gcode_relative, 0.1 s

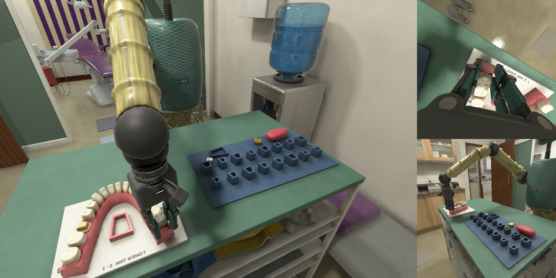R 942 -326 78, 0 0 -100, 17 -99 0, 27. Base. Camera 1250 -351 478, -76 36 -54, 44 90 -2

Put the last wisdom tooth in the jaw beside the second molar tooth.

G91 G1 X0.3 Y0.2 Z-3.6 A0.0 B0.0 C0.0 S20.2
